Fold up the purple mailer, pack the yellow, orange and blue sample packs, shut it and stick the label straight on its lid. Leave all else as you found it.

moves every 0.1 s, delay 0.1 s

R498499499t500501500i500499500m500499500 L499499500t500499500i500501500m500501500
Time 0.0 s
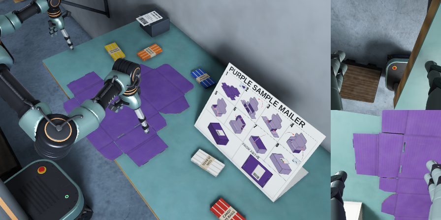C550 R468747453500600500428500569126t500425646i512574647m488574647e427681384 L370778602500600500572500431126t500575645i512426647m488426647e314719545

R498497500t500509500i500491500m500491500 L494497492498500498500t500491500i500509500m500509500
R499495500t500512500i500488500m500488500 L487493480495500494500t500488500i500512500m500512500
R498495499t500511499i500489499m500489499 L479488468492500490500t500489500i500511500m500511500
Rt500508499i500490499m500490499 L473485457489501487500t500492500i500511500m500511500
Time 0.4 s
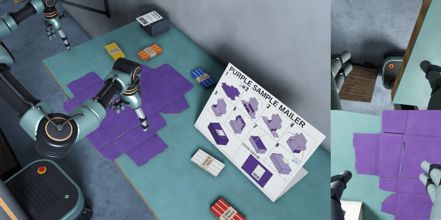C550 R468746453500600500428500569111t500435646i512563647m488563647e428680384 L367776596506600495572492431111t500565646i512436647m488436647e310721542

Rt500506500i500489500m500489500 L471484453487501486500t500494500i500511500m500511500
Rt500506500i500488500m500488500 L471483451486501486500t500494500i500511500m500511500
Rt500506500i500488500m500488500 L475485457488501487500t500494500i500511500m500511500
Rt500507500i500488500m500488500 L479488465490500489500t500493500i500511500m500511500
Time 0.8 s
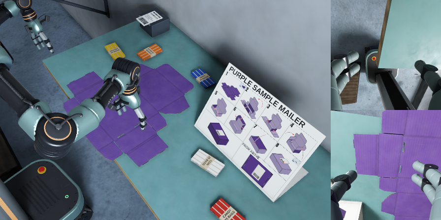C550 R467746452500600500428500569089t500444646i512550647m488550647e428679384 L355769575526594478567466434090t500557646i512449647m488449647e287727534

Rt500508500i500488500m500488500 L486492477493500493500t500492500i500511500m500511500
Rt500509500i500488500m500488500 Lt500492500i500511500m500511500
Rt500509500i500488500m500488500 L498499498t500491500i500512500m500512500
Rt500509500i500488500m500488500 L499500500499500500500t500491500i500512500m500512500
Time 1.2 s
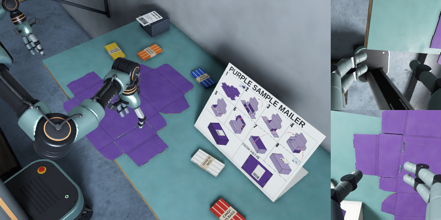C550 R467746452500600500428500569065t500453646i512535647m488535647e428680384 L351766567533590471563456436068t500548646i512463647m488463647e273726531

Rt500509500i500488500m500488500 L499500500t500491500i500512500m500512500
Rt500512500i500488500m500488500 Lt500489500i500513500m500513500
Rt500512500i500489500m500489500 Lt500488500i500513500m500513500
R498498500t500512500i500495500m500495500 Lt500487499i500506499m500506499
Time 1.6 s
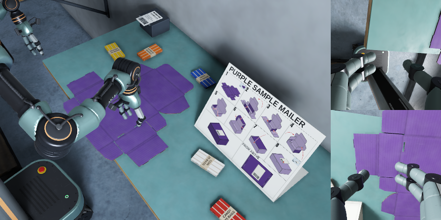C550 R468746452500600500428500569039t500466646i512521647m488521647e428679384 L351766567533589470563455437041t500535646i512477647m488477647e273726532

R497497500t500512500i500495500m500495500 L498499500t500487499i500506499m500506499
Rt500513500 L497499500t500487500i500503500m500503500
Rt500506498i500493498m500493498 Lt500494498i500506498m500506498
Rt500502500i500499500m500499500 Lt500498500i500501500m500501500
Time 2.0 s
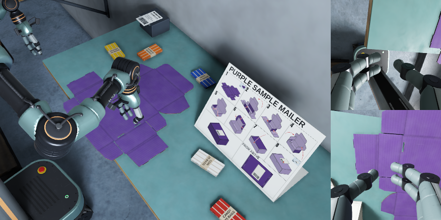C550 R467745453500600500428500569018t500481646i512515647m488515647e428679384 L350766567533589470563455437018t500520646i512484647m488484647e273726532

Rt500506498i500496499m500496499 Lt500496499i500502499m500502499
R499499499t500501501i500502501m500502501 Lt500500501i500499501m500499501
Rt500503499i500498499m500498499 Lt500496499i500503500m500503500 B503496499
Rt500499501i500503501m500503501 Lt500489496i500509497m500509497 B509487496
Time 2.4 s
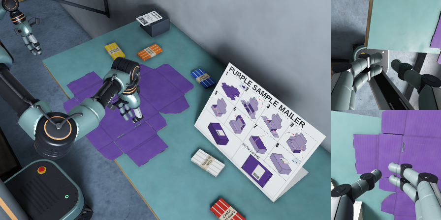C550 R467745452500600500428500569012t500484645i512513646m488513646e429678384 L351766567533589470563455437014t500517645i512486646m488486646e273726532

Lt500498500i500501500m500501500 B515477494
Ri500502501m500502501 Lt500503502i500496501m500496501 B521468492
Ri500501500m500501500 B527459489
B531453487
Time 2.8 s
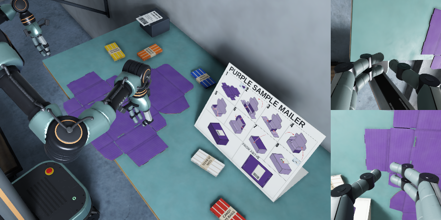C550 R479745447500600500429500571015t500483645i512515647m488515647e437679380 L365766564533589469562455436010t500515645i512487646m488487646e284726531

Lt500501500 B533449486
B534447486
B535446486
B535447486
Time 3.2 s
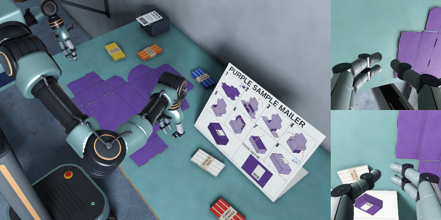C550 R506745435500600500432500574015t500483645i512515647m488515647e459679370 L397766557531589468559455433014t500516645i512485646m488485646e313726527

B532451486
B528457488
B525462490
B520470492
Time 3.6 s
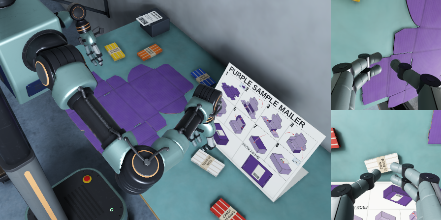C550 R530746422499600500435500576015t500483645i512515647m488515647e481678359 L425766548530590467557455431014t500516645i512485646m488485646e341726522

B514479494
B507490497
hold
hold
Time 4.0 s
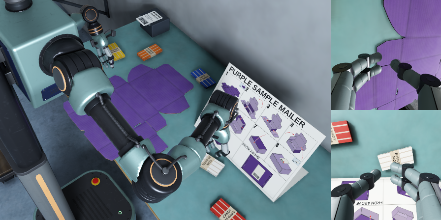C550 R539746418499600500436500577015t500483645i512515647m488515647e491678354 L436766545529590466556456430014t500516645i512485646m488485646e353726520

hold
hold
hold
hold
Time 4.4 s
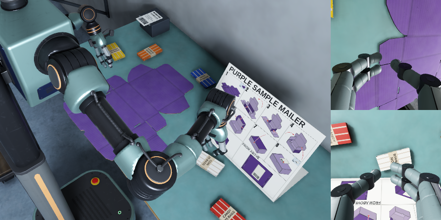C550 R537745418500600500436500577015t500483645i512515647m488515647e491678354 L434766546530589466555455430014t500516645i512485646m488485646e353726520

hold
hold
hold
hold
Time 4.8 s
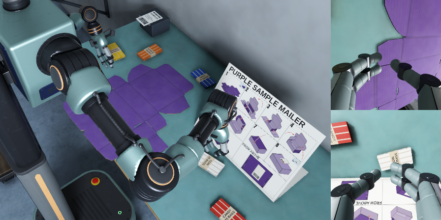C550 R538745418500600500436500577015t500483645i512515647m488515647e491678354 L435766546530589466555455430014t500516645i512485646m488485646e354726520

R497503502501507501500 L498514493494499496500
R494507505502516502500 L498526486488499493500
R491509508503523502500 L497519490
R489511509503527503500 L498506497497500498500
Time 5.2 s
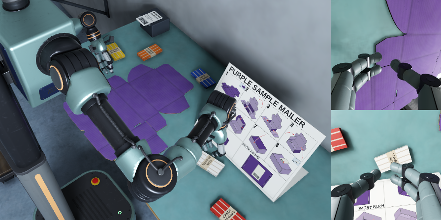C550 R536748419498600502450497586015t500483645i512515647m488515647e490681355 L435773542535584457553445436014t500516645i512485646m488485646e351726519

R488512510503528504500
R489512511503528505500
R489512512503529506500
R488512512502529506500
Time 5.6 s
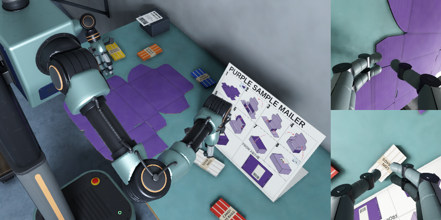C550 R532753424493599509490491599015t500483645i512515647m488515647e486689357 L435773542536583457553444436014t500516645i512485646m488485646e350726519

R487511512501529506500
R487510512501528507500
R487510513501528507500
R487510513501528507500
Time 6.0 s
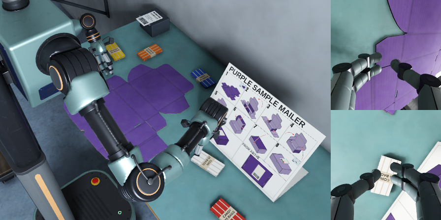C550 R526759430488598514534490593015t500483645i512515647m488515647e482697361 L435773542536583457553444436014t500516645i512485646m488485646e350726519

R486510514501529508500
R486510514500528509500
R486509515500528510500
R486508516499528510500
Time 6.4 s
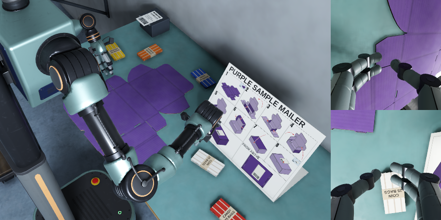C550 R521763436483596521571497570015t500483645i512515647m488515647e478704364 L435773542536583457553444436014t500516645i512485646m488485646e350726519

R486508516499527510500
R485508516499527510500
R485507516498527511500
R485506517498527512500
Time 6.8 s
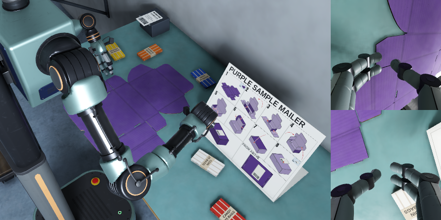C550 R514767444478594527593511535015t500483645i512515647m488515647e473710370 L435773542536583457553444436014t500516645i512485646m488485646e350726519

R484506517497527512500
R484506517497526512500
R484505518497526513500
R484505518496526513500
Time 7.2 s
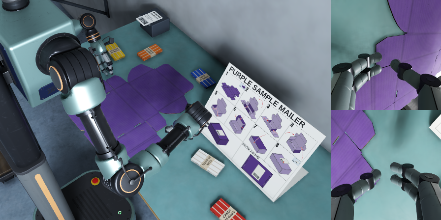C550 R508770452473590533595530495015t500483645i512515647m488515647e467716376 L435773542536583457553444436014t500516645i512485646m488485646e350726519

R484504519496526514500
R483503520496526515500
R483503520495525515500
R484502519495524515500
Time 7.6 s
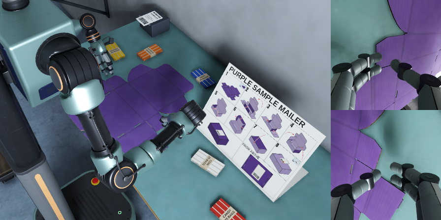C550 R501772461468586539577548458015t500483645i512515647m488515647e462721382 L435773542536583457553444436014t500516645i512485646m488485646e350726519

R486501516496520513500
R489500513496515510500 L499499499
R494500506498508505500
hold
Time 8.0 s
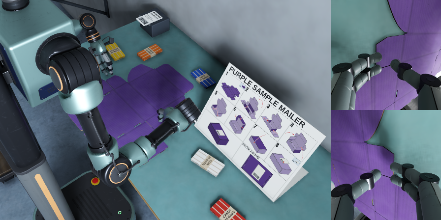C550 R495773468464583543554556437015t500483645i512515647m488515647e457724389 L435773542536583457553444436014t500516645i512485646m488485646e350726519

R499499499
hold
R499499500500500500500
hold
L500499499
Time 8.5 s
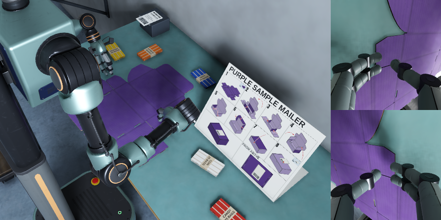C550 R495773468464583543553556436015t500483645i512515647m488515647e457724389 L435773542536583457553444436014t500516645i512485646m488485646e350726519

hold
hold
L500499499
hold
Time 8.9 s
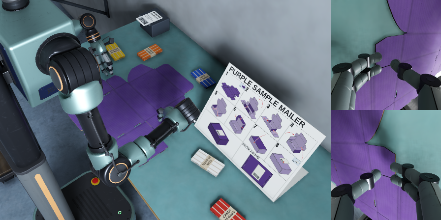C550 R495773468464583543553556436015t500483645i512515647m488515647e457724389 L435773541536583457553444436014t500516645i512485646m488485646e350726519

hold
R499507500 L500507500
R499514501 L500514501
R499513501 L500513500
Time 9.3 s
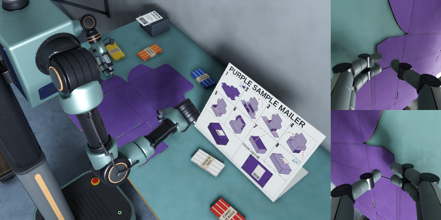C550 R495775468464583543553556436015t500483645i512515647m488515647e457725389 L435776541536583456553444436014t500516645i512485646m488485646e351726518

R498507502 L500507499
R496503504 L502503496
R494500505 L504500493
R495498504 L503498494
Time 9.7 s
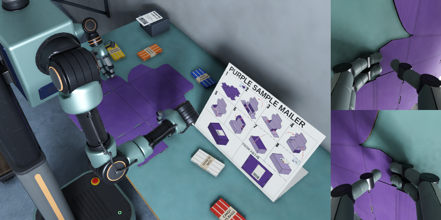C550 R494778469465583543553556436015t500483645i512515646m488515646e455726392 L436778541536583457553444436013t500516645i512486646m488486646e353726517

R496496503 L502496495i500500501m500500501
R497494502 L502495496
R497491502501500501500i500496499m500496499 L502492496m500503500
R496488502504500503500i500495499m500495499 L501488496496500497500i500505499m500505499
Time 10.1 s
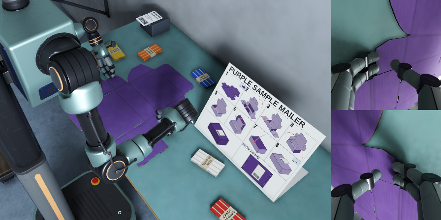C550 R494776470465583543553555436019t500483645i512519647m488519647e455726392 L437777540535583457553445436018t500516645i512481648m488481648e353727516

R496485502507500506500i500494499m500494499 L501485496493500494500i500506498m500506498
R495483503509500508500i500493498m500493498 L503483495491500492500i500508497m500508497
R494482506511500509500i500492498m500492498 L505482493489500491500i500509497m500509497
R491482510511500508500i500491498m500491498 L508482489489500491500m500509497
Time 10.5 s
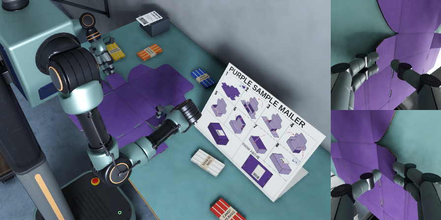C550 R493770470459576550548565441019t500483646i512519647m488519647e458724389 L437770540541576450548436441018t500516645i512481647m488481647e350725520

R489485512509500507500i500492498m500492498 L510484486491500492500i500508498m500508498
R489490512507500506500 L510489487493500494500i500504500m500504500
R492493509505500505500i500499501 L507494490495500496500i500500501m500500501
R495495505i500502502m500502502 L504496494497500498500i500497502m500498502
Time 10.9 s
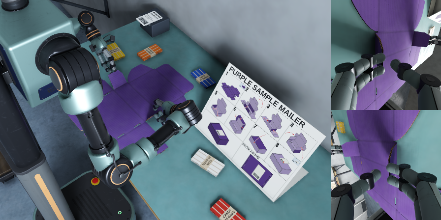C550 R490764475452566558542575449009t500483646i512509644m488509644e459724387 L440764535548566442542425449008t500516645i512492644m488491644e349725521

R498499500t500497500i500507502m500507502 L500499498t500503500i500492502m500492502
R506506490i500508502m500508502 L492506508i500491502m500491502
R514514481t500498500i500510502m500509502 L484514517t500503500i500489502m500489502
R513522482499500499500t500497500i500512502m500512502 L485522516501500501500t500504500i500487503m500487503
